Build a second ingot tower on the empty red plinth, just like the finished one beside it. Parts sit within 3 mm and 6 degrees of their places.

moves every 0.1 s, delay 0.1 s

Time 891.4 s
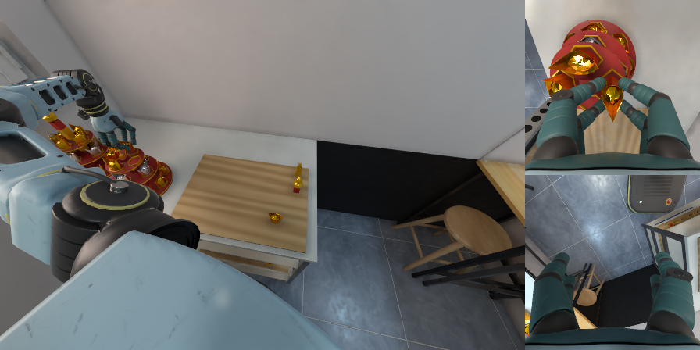C552 R611585226500600501419500559112t519434631i519566631m481566631r481434631e604560156 L373613373500600500520500598015t518515631i519484630m481484631r481516631e396542301 E536552

L500508499500503500500
L500505499
L500503499
hold
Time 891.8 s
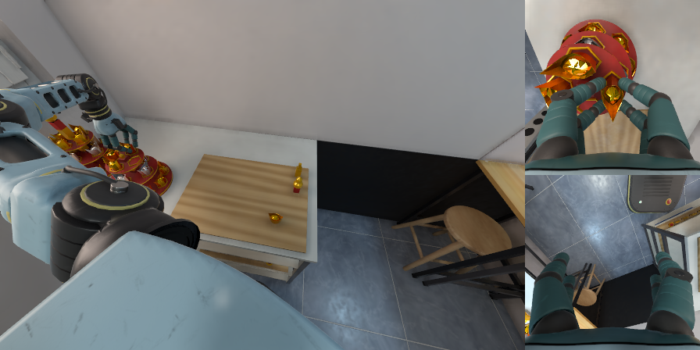C552 R611585226500600501419500559112t519434631i519566631m481566631r481434631e604560156 L373615373500600500523500597015t518515631i519484630m481484631r481516631e396543302 E536552

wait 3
Li500501500m500501500
Lt500501500i500499500m500499500r500501500
Lt500504500i500496500m500496500r500504500
L500496499t500506500i500494500m500494500r500506500
L501490499t500513500i500488500m500487500r500512500
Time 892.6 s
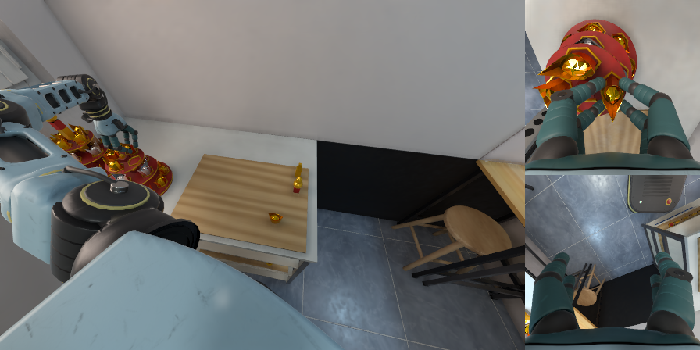C552 R611585226500600501419500559112t519434631i519566631m481566631r481434631e604560156 L373616373500600500523500597018t518517631i519483631m481483631r481517631e396543302 E536552

L501479499r500511500
L503469498e497496492
L513467497e496492489
L525472494i500498500
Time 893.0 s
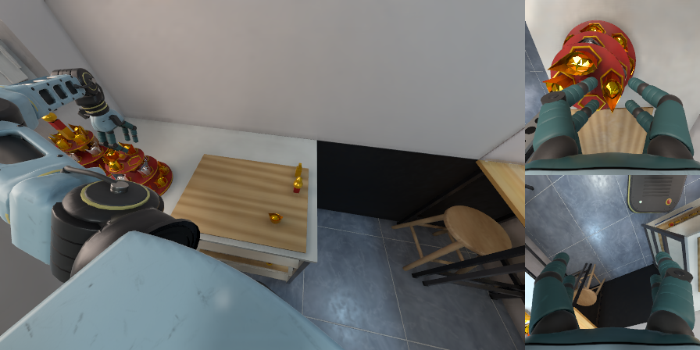C552 R611585226500600500419500559112t519434631i519566631m481566631r481434631e604560156 L373611373500600500523500597041t518529631i519472631m481472631r481528631e396542301 E536552

L542483491m500499500
L556493489
L565503487500501499500
L568510485
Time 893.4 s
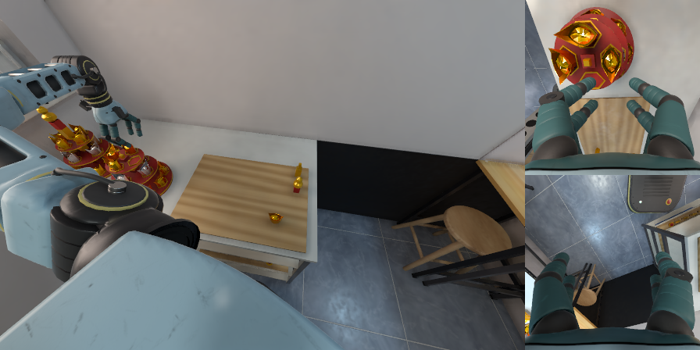C552 R611585226500600500419500559112t519434631i519566631m481566631r481434631e604560156 L384604371499600500523500597043t518530631i519470631m481470631r481530631e394538295 E536552

L569514483
L569516482e499499497
L569516481500501499500e500502501
L569516479
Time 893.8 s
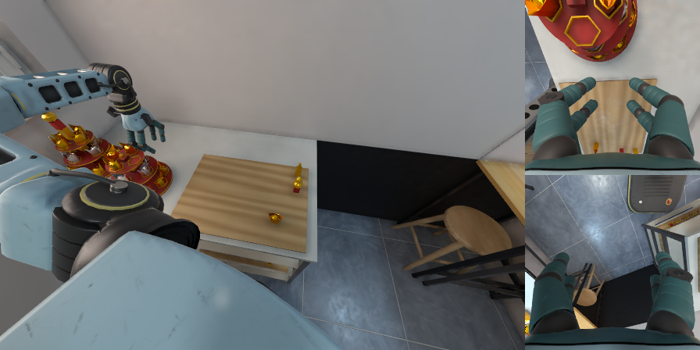C552 R611585226500600500419500559112t519434631i519566631m481566631r481434631e604560156 L406607366499600501524500597043t518530631i519470631m481470631r481530631e393535292 E536552

L568515478
L568515477
L567516476499501498500
L567516475
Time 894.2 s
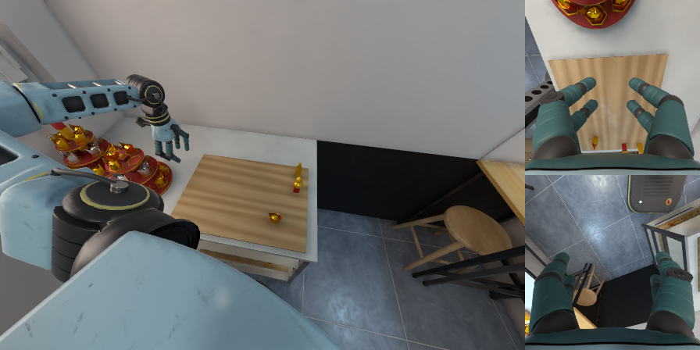C552 R611584226500600500419500559112t519434631i519566631m481566631r481434631e604560156 L428612360499600501525499597043t518530631i519470631m481470631r481530631e394536294 E536552

L566516474
L565515473500501499500
L564515472
L564515470500501499500
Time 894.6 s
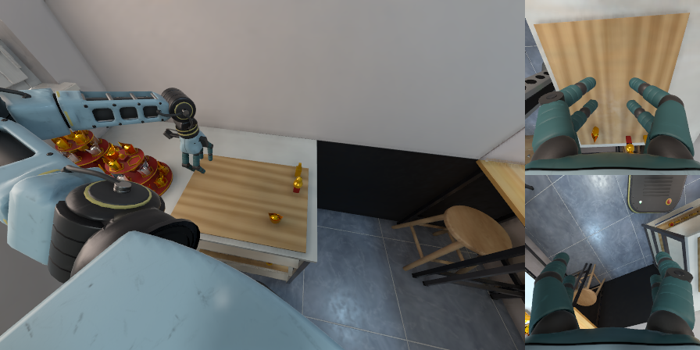C552 R611584226500600500419500559112t519434631i519566631m481566631r481434631e604560156 L449617352499600500525500597043t518530631i519470631m481470631r481530631e396540301 E536552

L563515469
L563515468500501499500
L562515467
L561515466500501499500
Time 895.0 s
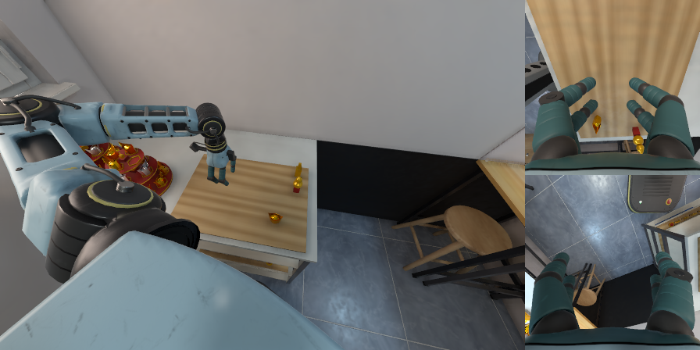C552 R611585226500600501419500559112t519434631i519566631m481566631r481434631e604560156 L470623342499600500526500596043t518530631i519470631m481470631r481530631e402551312 E536552

L561515465e541545531
L560515464500501499500
L559516463
L557517463
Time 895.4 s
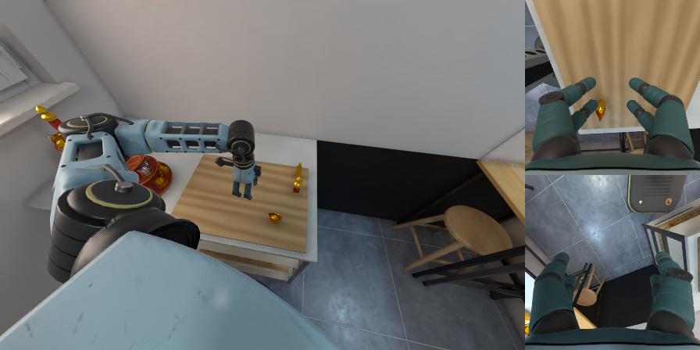C552 R611584226500600501419500559112t519434631i519566631m481566631r481434631e604560156 L490628331500600500527500596043t518530631i519470631m481470631r481530631e414566322 E536552

L552519465500501500500
L544520470
L531521477500501499500
L519521485
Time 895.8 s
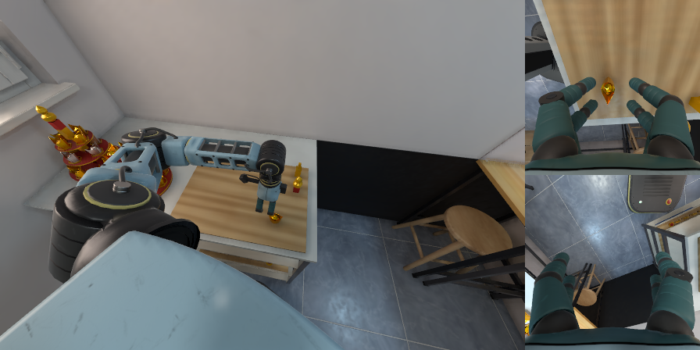C552 R611584226500600501419500559112t519434631i519566631m481566631r481434631e604560156 L507634320499600500528500596043t518530631i519470631m481470631r481530631e431579327 E536552

L508517493
L503512497
L500506499
hold
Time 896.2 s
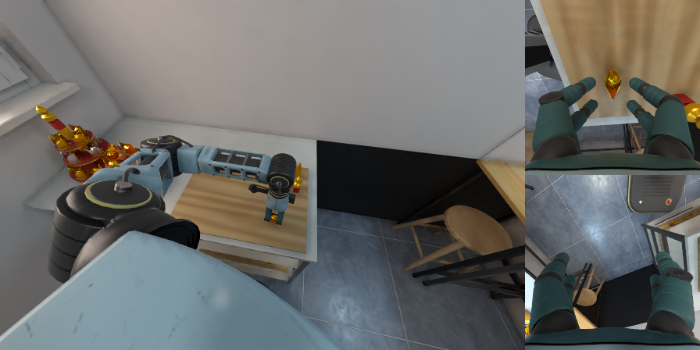C552 R611584226500600501419500559112t519434631i519566631m481566631r481434631e603560156 L512640316500600500529500596043t518530631i519470631m481470631r481530631e436583327 E536552

hold
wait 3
L498500500
hold
L498500500
